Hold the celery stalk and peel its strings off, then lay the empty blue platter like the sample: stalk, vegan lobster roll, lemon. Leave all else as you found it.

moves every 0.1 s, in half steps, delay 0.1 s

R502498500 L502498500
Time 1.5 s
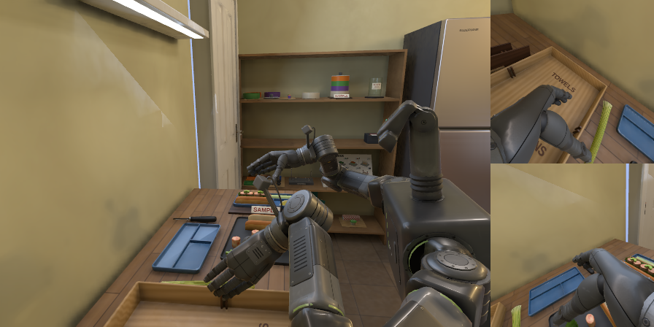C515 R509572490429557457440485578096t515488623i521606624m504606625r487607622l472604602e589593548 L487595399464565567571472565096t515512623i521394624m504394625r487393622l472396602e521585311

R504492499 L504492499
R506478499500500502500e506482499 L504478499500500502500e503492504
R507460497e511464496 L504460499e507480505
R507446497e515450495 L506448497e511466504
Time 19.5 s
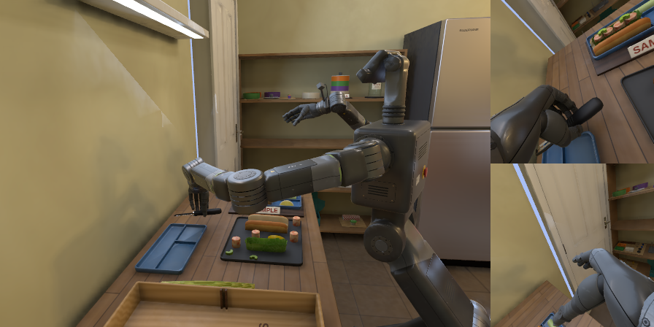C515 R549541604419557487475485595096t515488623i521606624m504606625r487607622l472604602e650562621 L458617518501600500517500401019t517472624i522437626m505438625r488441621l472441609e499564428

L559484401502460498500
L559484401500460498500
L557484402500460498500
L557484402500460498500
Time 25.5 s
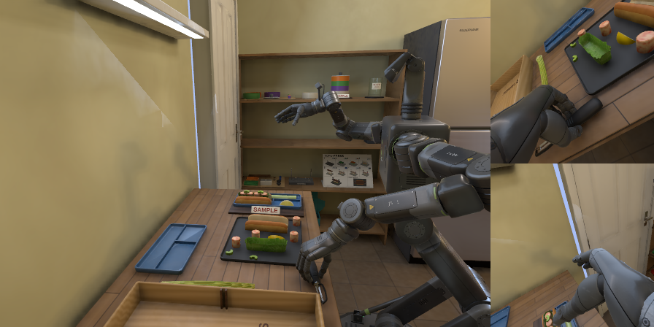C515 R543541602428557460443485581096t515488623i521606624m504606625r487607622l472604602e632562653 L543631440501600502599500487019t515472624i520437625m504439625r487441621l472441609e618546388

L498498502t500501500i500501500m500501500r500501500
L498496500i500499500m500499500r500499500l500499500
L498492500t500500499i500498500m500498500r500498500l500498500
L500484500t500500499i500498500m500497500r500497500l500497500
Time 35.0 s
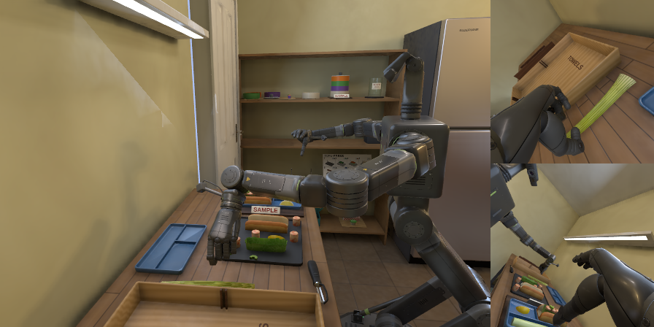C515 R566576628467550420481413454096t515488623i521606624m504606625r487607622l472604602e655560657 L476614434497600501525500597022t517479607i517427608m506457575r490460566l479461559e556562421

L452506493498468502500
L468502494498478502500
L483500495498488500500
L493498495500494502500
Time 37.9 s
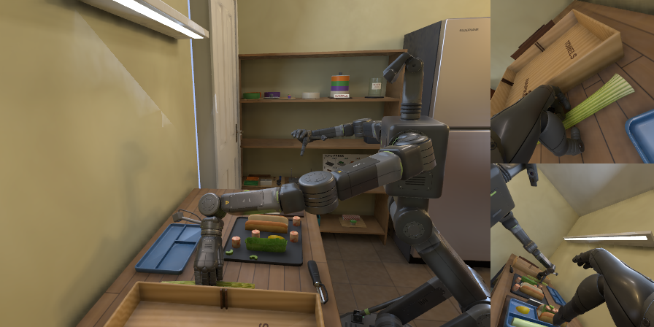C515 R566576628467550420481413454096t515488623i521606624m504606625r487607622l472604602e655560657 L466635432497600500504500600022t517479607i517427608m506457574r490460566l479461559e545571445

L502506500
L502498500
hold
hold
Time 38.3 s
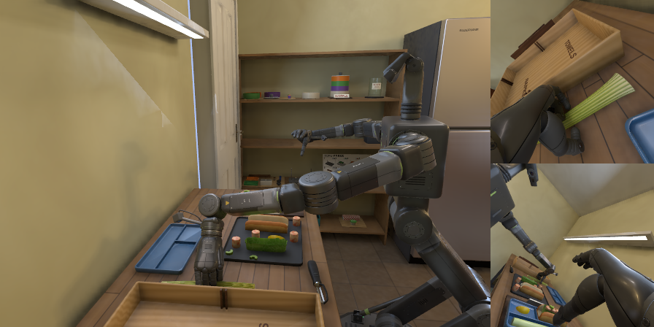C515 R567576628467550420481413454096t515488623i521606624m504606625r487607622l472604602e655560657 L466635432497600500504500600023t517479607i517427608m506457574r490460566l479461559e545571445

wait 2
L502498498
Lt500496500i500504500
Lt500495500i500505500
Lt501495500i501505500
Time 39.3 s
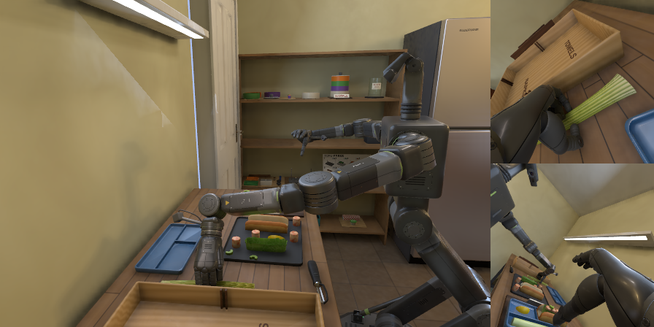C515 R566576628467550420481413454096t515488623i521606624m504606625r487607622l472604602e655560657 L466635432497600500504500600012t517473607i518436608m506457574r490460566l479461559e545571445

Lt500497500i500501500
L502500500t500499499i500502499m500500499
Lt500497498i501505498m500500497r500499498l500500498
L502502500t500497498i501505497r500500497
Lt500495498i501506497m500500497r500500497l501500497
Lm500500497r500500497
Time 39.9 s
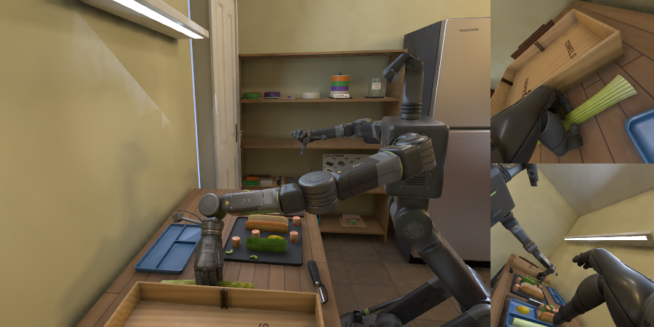C515 R567576628467550420481413454096t515488623i521606624m504606625r487607622l472604602e655560657 L466635432497600500504500600011t517472607i518436608m506457572r490460563l479461557e545571445

L502502498m500500497r500500497l501499498
Lm500500497r500500497l500500498
hold
Lm500500497r500499497l500500498
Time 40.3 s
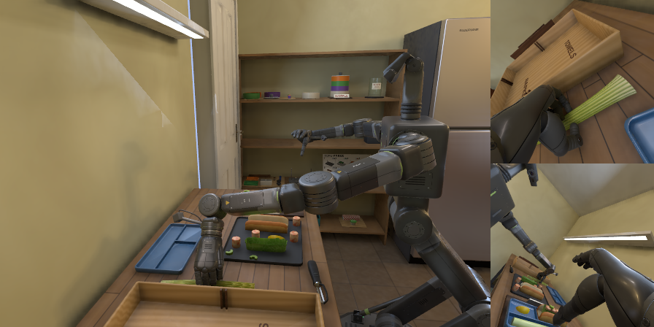C515 R567576628467550420481413454096t515488623i521606624m504606625r487607622l472604602e655560657 L466635432497600500504500600011t517472607i518436608m506457567r490460560l479460554e545571445

hold
Lm500500497r500499498l500499498
hold
Lm500499498r499499499
L502498498
L502490498m500499499r500499499l500499499
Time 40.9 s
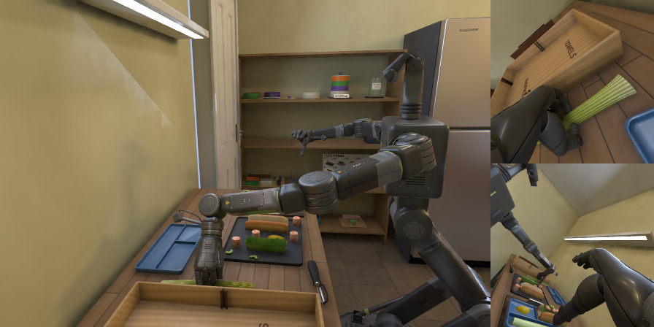C515 R567576628467550420481413454096t515488623i521606624m504606625r487607622l472604602e655560657 L466635432497600500504500600011t517472607i518436608m506456564r490459557l479459552e545571445

L502478498
L502452500
L502424502
L509408515500506502500
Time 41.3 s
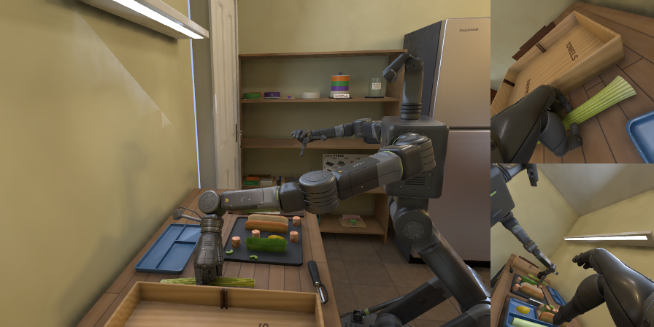C515 R566576628467550420481413454096t515488623i521606624m504606625r487607622l472604602e655560657 L466631432497600500504500600011t517472607i518436608m506455563r490458556l478458551e546569443

L518408529502512502500
L529426558507522503500
L540448584509530504500e525482448
L550468601511536506500e526490452
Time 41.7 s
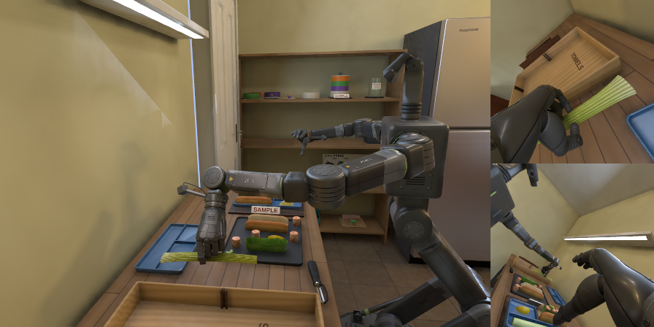C515 R567576628467550420481413454096t515488623i521606624m504606625r487607622l472604602e655560657 L470613441495600503514498599011t517472607i518436608m506455563r490458556l478458551e549562432

L555478608511540506500e522496463
L555482610511540506500e516500475
L553484610511540506500
L551486608513540506500
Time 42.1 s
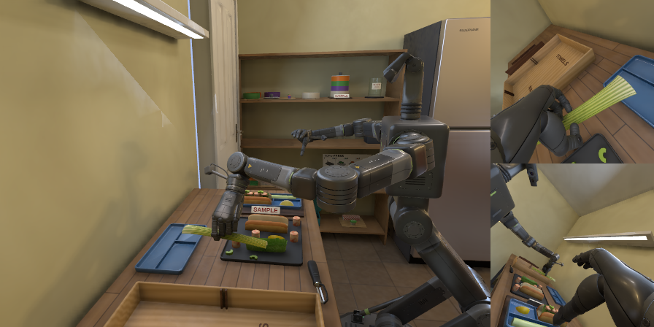C515 R567576628467550420481413454096t515488623i521606624m504606625r487607622l472604602e655560657 L480609462492599511540493591011t517472607i518436608m506455563r490458556l478458551e553562426

L553486610513542506500
L553486610513542506500
L553484608511540506500e494500509
L551484608512540508500e490496514
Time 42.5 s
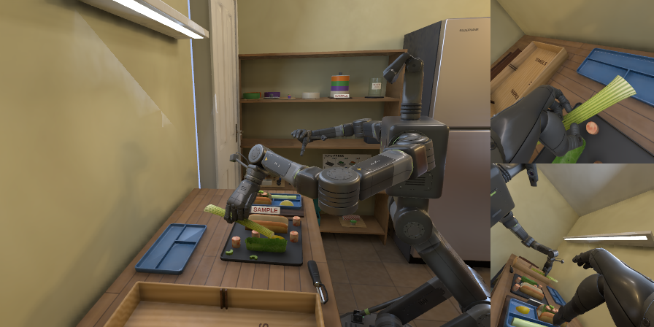C515 R566576628467550420481413454096t515488623i521606624m504606625r487607622l472604602e655560657 L491606484492597521564488576011t517472607i518436608m506455563r490458556l478458551e552563426

L551484608512540508500
L551484608511540506500
L551484608511540506500
L551484608511542506500
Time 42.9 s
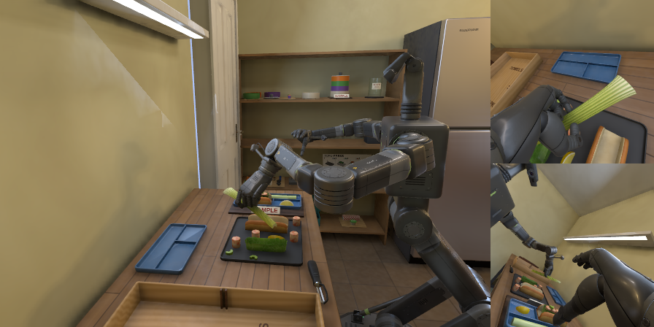C515 R567576628467550420481413454096t515488623i521606624m504606625r487607622l472604602e655560657 L501603506495595530583487555011t517472607i518436608m506455563r490458556l478458551e549564432

L551484606514542508500e483504538
L551484606514540508500e482502542
L551482606511540506500
L551482606511540506500
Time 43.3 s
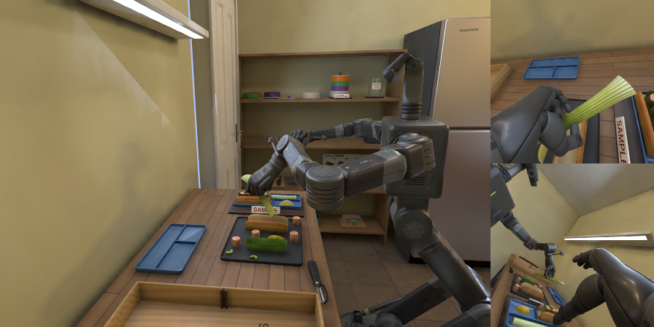C515 R567576628467550420481413454096t515488623i521606624m504606625r487607622l472604602e655560657 L511600528500592538595488529011t517472607i518436608m506455563r490458556l478458551e546565440

L551482606512540508500
L551484606512540508500e483506560
L551484606512540508500e485504560
L551484606513540506500e488504563
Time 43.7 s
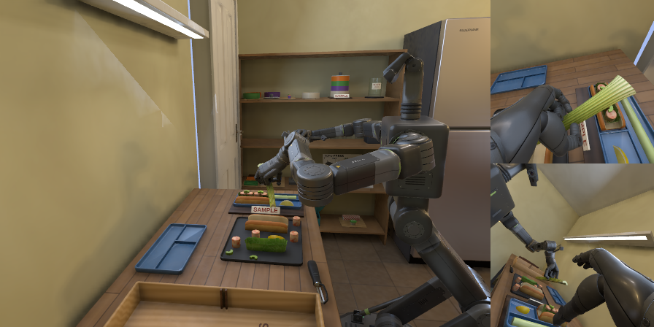C515 R567577628467550420481413454096t515488623i521606624m504606625r487607622l472604602e655560657 L522597550507590544600492501011t517472607i518436608m506455563r490458556l478458551e542567452

L551484606513540506500e490508565
L548484601511538506500e492506567
L545486595510536508500e494504566
L535486575509528506500e496500556
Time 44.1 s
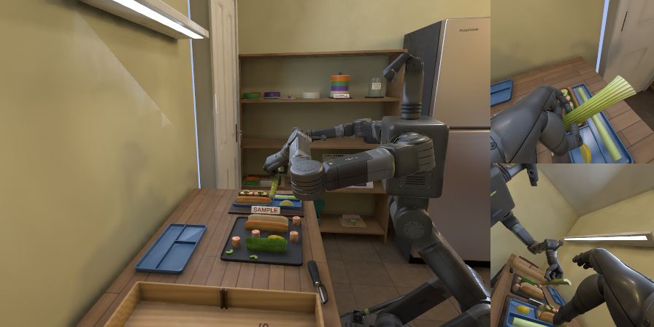C515 R567576628467550420481413454096t515488623i521606624m504606625r487607622l472604602e655560657 L532594571516587547596497474011t517472607i518436608m506455563r490458556l478458551e541567465

L523490548507518503500
L513492524504510501500
hold
L502498498
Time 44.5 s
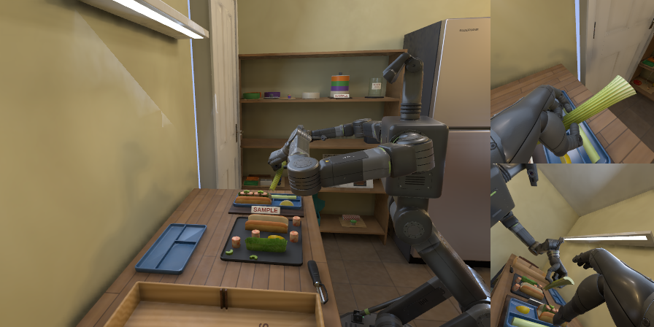C515 R567576628467550420481413454096t515488623i521606624m504606625r487607622l472604602e655560657 L536593581520585548593500462011t517472607i518436608m506455563r490458556l478458551e541568470

hold
hold
hold
hold
hold
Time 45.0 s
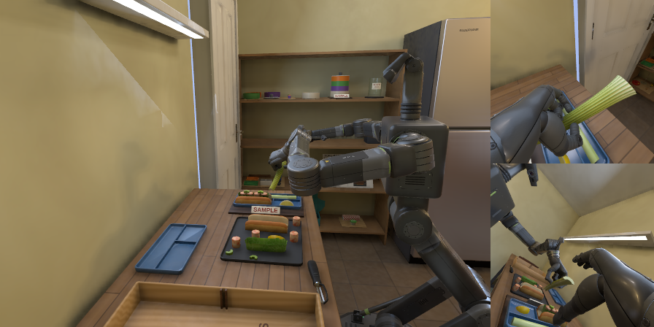C515 R567576628467550420481413454096t515488623i521606624m504606625r487607622l472604602e655560657 L536593581520585548593500462011t517472607i518436608m506455563r490458556l478458551e541568470

hold
L501498496 B500500501
B502501506
B505501516
B507502526
L495498497 B510504536
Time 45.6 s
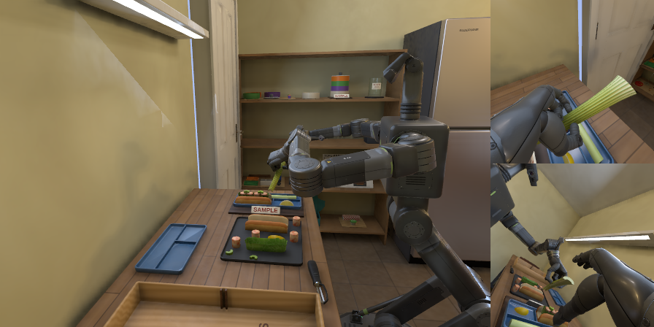C515 R562576626470550419483413453096t515488623i521606624m504606625r487607622l472604602e651560658 L534593577518585549594500465011t517472607i518436608m506455563r490458556l478458551e541568468

B513505545
B515505554
B516506560
B518507567
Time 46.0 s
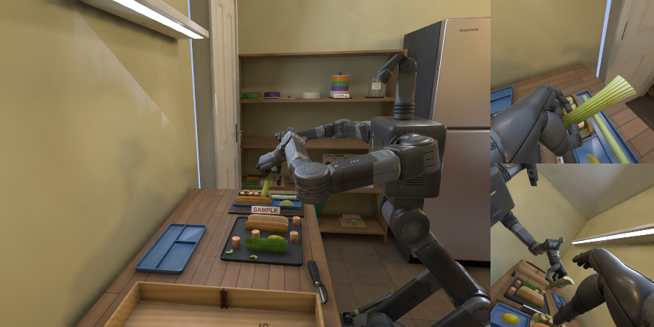C515 R539576611484550415491413451096t515488623i521606624m504606625r487607622l472604602e619560656 L518593558510585551598500481011t517472607i518436608m506455563r490458556l478458551e545568450

B520508573
B521508576
B522508578
B522509581
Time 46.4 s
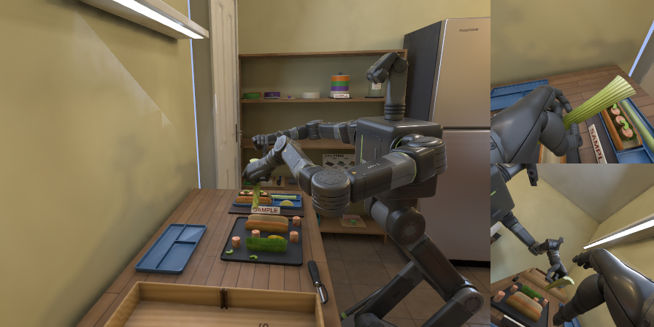C515 R515576588501550413501413450096t515488623i521606624m504606625r487607622l472604602e590560650 L505593532499585552600500501011t517472607i518436608m506455563r490458556l478458551e551568434

B522509581
B522509580
B522508578
B520508573
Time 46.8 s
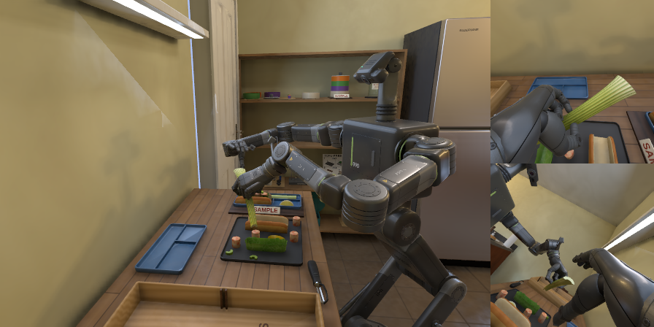C515 R490576549524550417514413452096t515488623i521606624m504606625r487607622l472604602e542560627 L496593493486585550596500528011t517472607i518436608m506455563r490458556l478458551e568568409

B519507570
B517506563
B515506555
B513505548
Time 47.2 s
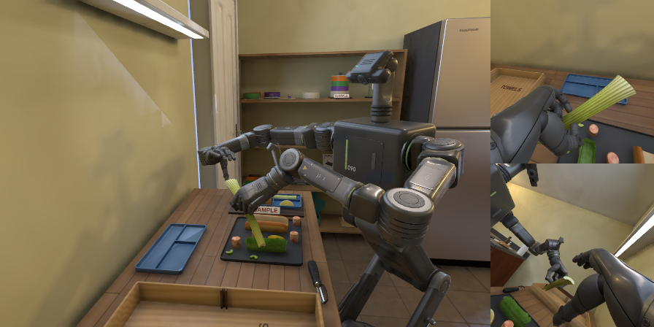C515 R480576522538550422522413455096t515488623i521606624m504606625r487607622l472604602e520560610 L496593467477585547590500544011t517472607i518436608m506455563r490458556l478458551e580568398

B511504540
B509503531
B506502520
B503501510
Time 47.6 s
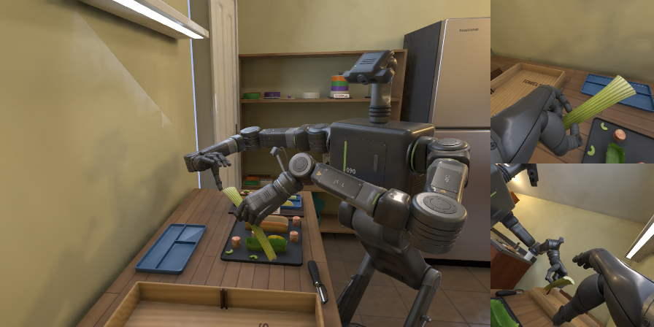C515 R476577502547550427527413458096t515488623i521606624m504606625r487607622l472604602e503560591 L498593450472585544584500554011t517472607i518436608m506455563r490458556l478458551e592568390

hold
hold
hold
hold
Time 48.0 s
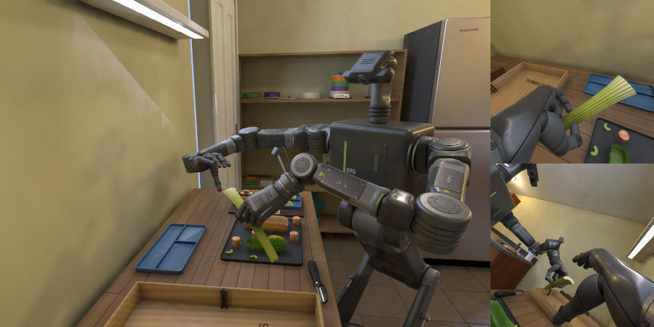C515 R477576502547550427527413458096t515488623i521606624m504606625r487607622l472604602e503560591 L498593450471585544584500555011t517472607i518436608m506455563r490458556l478458551e592568390

hold
hold
hold
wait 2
Rr500498500
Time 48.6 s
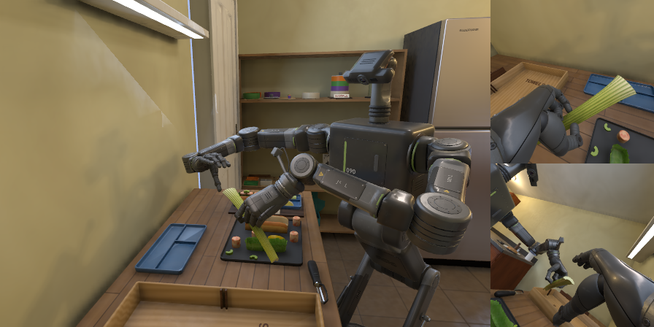C515 R476576501547550427527413458096t515488623i521606624m504606625r487607622l472604602e503560590 L498593449471585544584500555011t517472607i518436608m506455563r490458556l478458551e592568390

Ri501500500m501500500r500475500l501490505
Ri502500500m502500500r501445484l504460505
Ri502500500r502442458l507438483
Rr502465448l506450456
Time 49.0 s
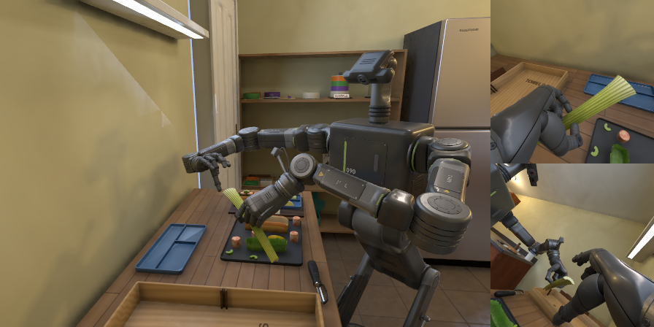C515 R476576501547550427527413458096t515488623i523605624m505606625r488562613l475574609e503560590 L498593449471585544584500555011t517472607i518436608m506455563r490458556l478458551e592568390

Rr501490464l503478457
Rl500499478
Rl500501494
R504500497t500503501i500494501m500497500l500501496 L502500500
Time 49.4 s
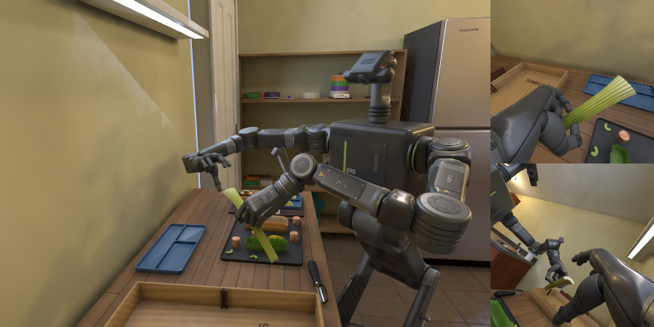C515 R476576501547550427527413458096t515488623i523606624m506606625r490541567l478538563e503560590 L498593449471585544584500555011t517472607i518436608m506455563r490458556l478458551e592568390

R500506488t500509501i500488501m500491500 L502508500
R497516472t500512501i501486501m500488500r500500499 L502520500502500500500
R492532447t500512500i501488500m500488500 L502540498504500501500
R492546428t500511500i500489500m500488500 L502556498
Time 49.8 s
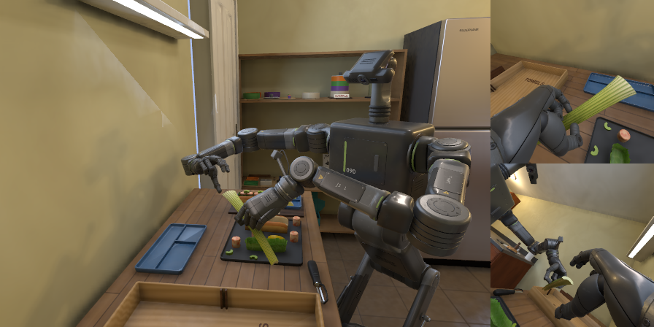C515 R475580496547550427527413458076t515500624i524590626m506594625r490540566l478539560e500562586 L498597449471585545584500555011t517472607i518436608m506455563r490458556l478458551e593571390

R500550423t500513500i500489500m500488500 L502570498504500501500
R509546429t500514500i500489500m500488500 L502568500504500501500
R520542435t500511500i500495500m500489500 L504560501504500501500e511532504
R528538444500502502500t500503500i500496500m501495500 L504544501
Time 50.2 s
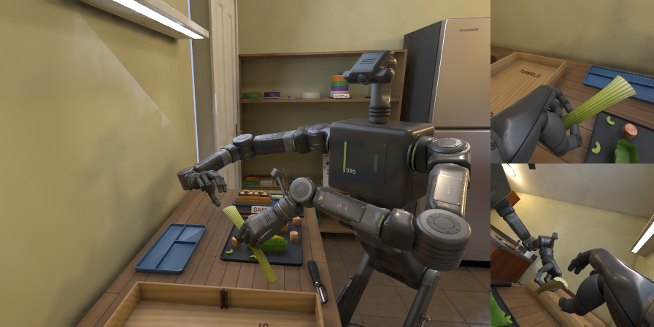C515 R476590482548550428527413458047t515516624i524577626m506579625r490540566l478539560e496567576 L498611449471583547584498555011t517472607i518436608m506455563r490458556l478458551e595579391

R528528456t500502500m501497500 L502530500
R521518472t500503500i500496500m500498500 L502520500
R513508485t501512498i499493499m500493498r500500498l501500498 L502510502
Rt500503500i500499500m500498500r501500500l501500500
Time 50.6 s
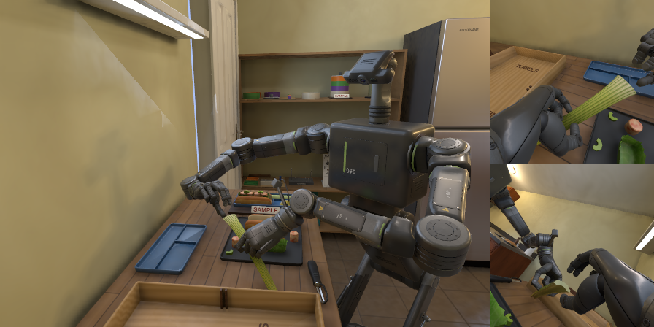C515 R479595475547550427528414458037t515521624i524572625m506574625r490540565l478539559e496570573 L498616449471583547584498555011t517472607i518436608m506455563r490458556l478458551e596581392

Rt500497500i500503500m500502500
Rr500500501l500500501 L504498499
hold
hold
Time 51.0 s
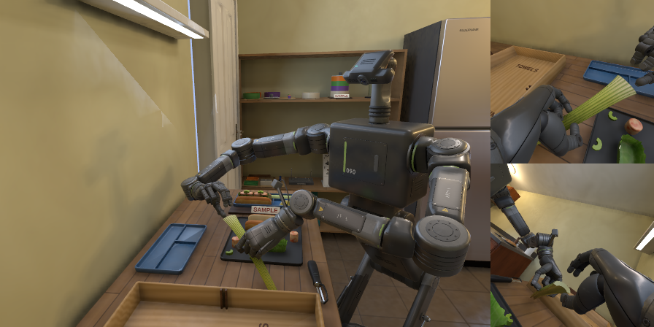C515 R480595475547550427528414458041t515519624i524575625m506575625r490540566l479539560e496570573 L498616449471583547584498555011t517472607i518436608m506455563r490458556l478458551e596581392

hold
R506494501
hold
hold
hold
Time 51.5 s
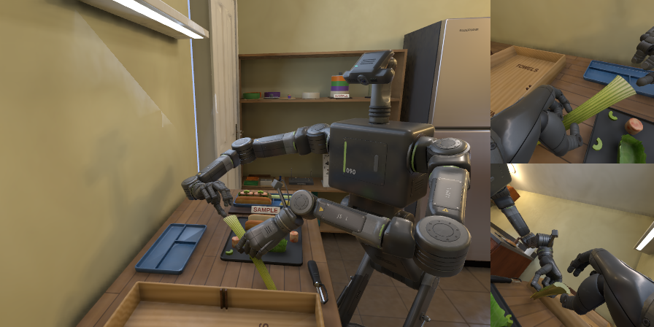C515 R480594475547550427528414458042t515518624i524575625m506575625r490540566l479539560e496570574 L498616449471583547584498555011t517472607i518436608m506455563r490458556l478458551e596582392

R507502493500500498500
R512508486
R516514479502500498500
R518514476
R516514477
